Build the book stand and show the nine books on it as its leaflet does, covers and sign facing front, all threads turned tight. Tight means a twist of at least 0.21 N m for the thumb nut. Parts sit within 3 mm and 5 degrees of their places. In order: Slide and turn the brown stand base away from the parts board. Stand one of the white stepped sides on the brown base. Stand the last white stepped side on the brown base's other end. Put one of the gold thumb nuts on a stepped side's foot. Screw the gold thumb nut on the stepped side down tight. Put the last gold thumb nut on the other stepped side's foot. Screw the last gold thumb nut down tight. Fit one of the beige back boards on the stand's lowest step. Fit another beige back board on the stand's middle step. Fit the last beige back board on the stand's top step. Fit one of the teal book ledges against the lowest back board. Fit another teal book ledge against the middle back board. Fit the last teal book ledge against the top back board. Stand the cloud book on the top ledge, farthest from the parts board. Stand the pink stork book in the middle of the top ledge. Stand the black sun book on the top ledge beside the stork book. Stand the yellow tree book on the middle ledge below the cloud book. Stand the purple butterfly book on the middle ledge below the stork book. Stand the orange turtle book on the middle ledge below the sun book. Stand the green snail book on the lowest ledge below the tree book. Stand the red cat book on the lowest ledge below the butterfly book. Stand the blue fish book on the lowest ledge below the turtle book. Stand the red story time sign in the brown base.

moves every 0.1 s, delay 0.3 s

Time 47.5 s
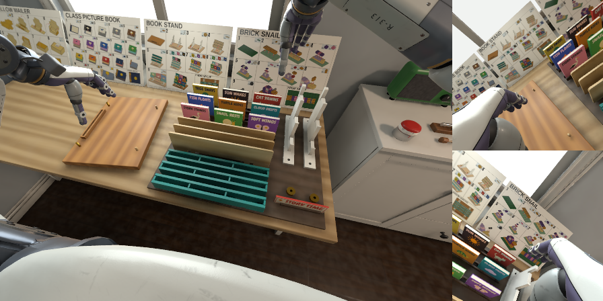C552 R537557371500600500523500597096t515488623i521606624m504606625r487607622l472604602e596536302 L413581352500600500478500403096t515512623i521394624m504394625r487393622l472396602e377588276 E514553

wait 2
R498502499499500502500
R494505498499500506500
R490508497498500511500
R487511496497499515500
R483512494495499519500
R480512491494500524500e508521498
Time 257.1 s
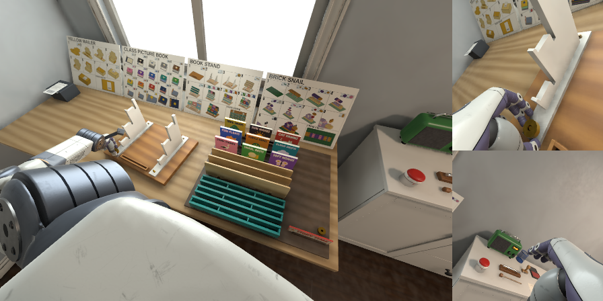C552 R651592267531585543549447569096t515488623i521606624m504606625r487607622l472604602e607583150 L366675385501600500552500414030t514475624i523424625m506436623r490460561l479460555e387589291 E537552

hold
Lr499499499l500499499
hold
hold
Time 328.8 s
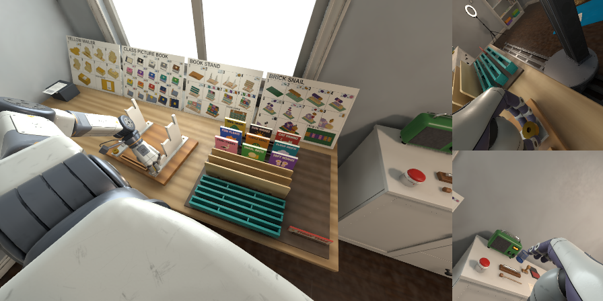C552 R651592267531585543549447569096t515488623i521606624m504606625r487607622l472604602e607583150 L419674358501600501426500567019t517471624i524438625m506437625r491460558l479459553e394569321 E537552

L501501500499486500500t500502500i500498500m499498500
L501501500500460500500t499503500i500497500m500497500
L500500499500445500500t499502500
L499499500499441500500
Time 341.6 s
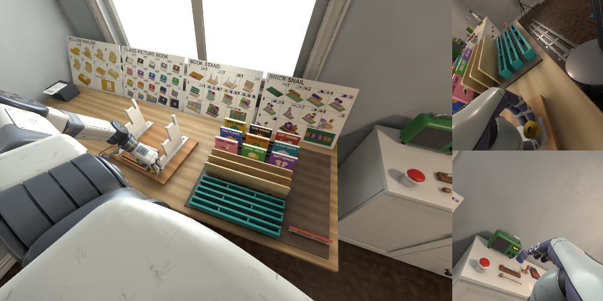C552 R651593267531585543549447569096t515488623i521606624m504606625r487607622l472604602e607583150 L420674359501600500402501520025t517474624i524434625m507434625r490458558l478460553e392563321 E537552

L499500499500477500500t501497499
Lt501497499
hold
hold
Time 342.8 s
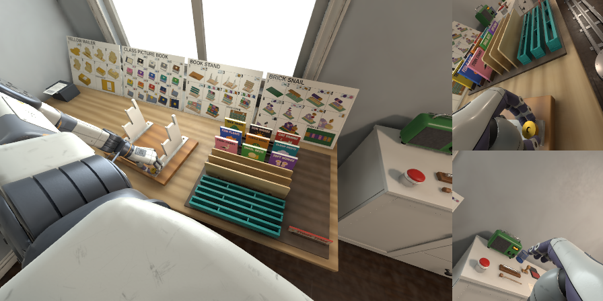C552 R651592267531585543549447569096t515488623i521606624m504606625r487607622l472604602e607583150 L420675359501600500400501498020t517471624i523437624m506436624r491459562l479461556e392556322 E537552

L501500500500559501500r500499497l500500498
L501500500500561501500l500500498
L501500500500557500500t499491498i500502500m500504499
L502499500500535500500t500497500i500501500m500501500r500500501l500500501
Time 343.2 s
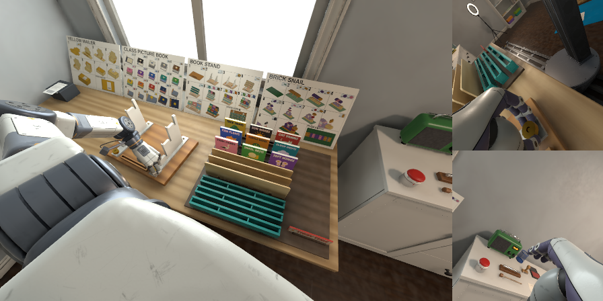C552 R651592267531585543549447569096t515488623i521606624m504606625r487607622l472604602e608583150 L420675358501600500425500566019t517471624i523437624m506436624r490459559l479460553e394569320 E537552

L502500499500506500500t500501500i500499500m500499500
L501500499499475500500t499502500i500499500m500498500r500501501
L501500499499453500500i500499500
L500500500499441500500m500499500
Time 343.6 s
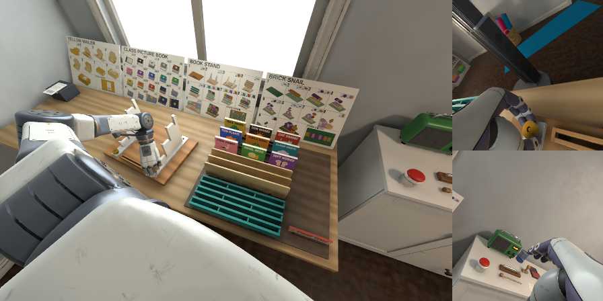C552 R651593267531585543549447569096t515488623i521606624m504606625r487607622l472604602e607583150 L419675359501600500475500597021t518472624i523436625m506436625r490459558l478460553e399577324 E537552

L500500500500440500500
L500499500500443499500t501498500
L500499500500447499500t501497499
L500499500500451500500
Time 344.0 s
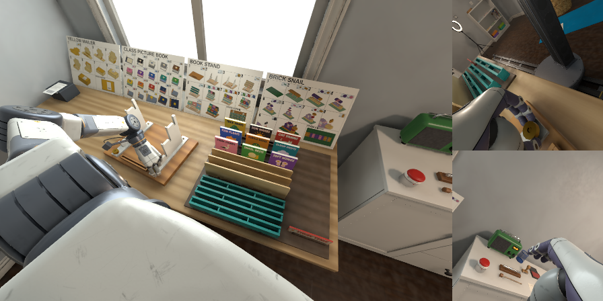C552 R651593267531585543549447569096t515488623i521606624m504606625r487607622l472604602e607583150 L420675358500600499423501564025t516475624i523435625m506434625r490460559l478460553e395572321 E537552

L500500500500456500500
L500500500500460500500
L499501499500468500500t502497499
L499500499500483501500
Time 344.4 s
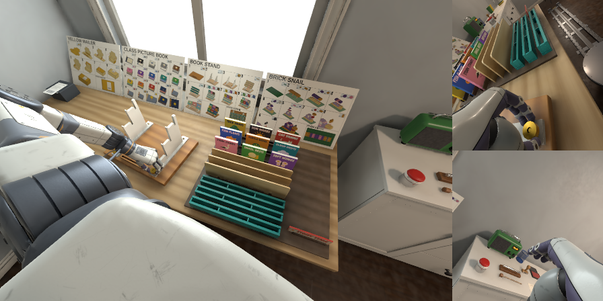C552 R651593267531585543549447569096t515488623i521606624m504606625r487607622l472604602e607583150 L420675359501600500400501498025t516474624i523435625m506434625r490460559l478460553e392559321 E537552

Lt501497500
Lt500499500
hold
Lt497503501i500502501m500504501r500500508l501501506
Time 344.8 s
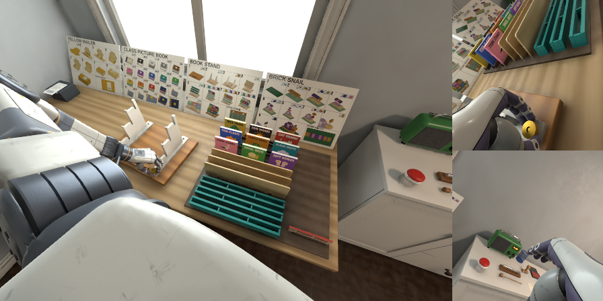C552 R651593267531585543549447569096t515488623i521606624m504606625r487607622l472604602e607583150 L419675359500600500407500463023t518472623i523435625m506434625r490460559l478460553e393552323 E537552

L500500501
L500501501t498503501i500503500m500499500
L500501501501499500500i500505500r500500501
Lt501488497i499506498m500507497r500500499
Lt502475492i498511496m499514495r500500497l500500498
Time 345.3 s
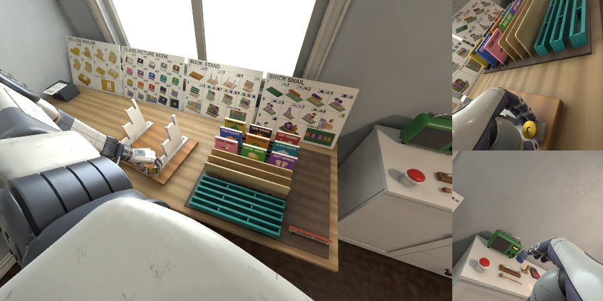C552 R651593267531585543549447569096t515488623i521606624m504606625r487607622l472604602e607583150 L420675359500600500407500464024t516474624i523436626m506435626r490460565l479461558e393551323 E537552

L499501501500501500500t503472490i498513495m499515495
L500500501500508500500t502478493i499511496m499511496r500500497l501500497
L500500501500515500500t502476491i498512495m500512495r500500497
L500500501500519500500t501472490i498514495m500513494r500500497l501499498
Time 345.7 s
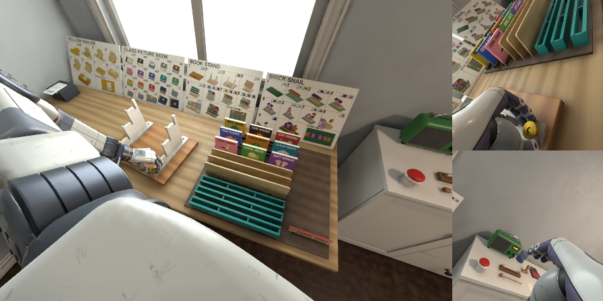C552 R651593267531585543549447569096t515488623i521606624m504606625r487607622l472604602e607583150 L420675359500600501407501463019t516472624i523439625m506437624r490460565l479461559e393552323 E537552

L500500501500520500500t501469487i497515494m500514493r500500497l500500498
L500500500500521500500t500469488r500500497l500500498
L500500500500521500500l500500498
L500500501500520500500r500499498l500499498
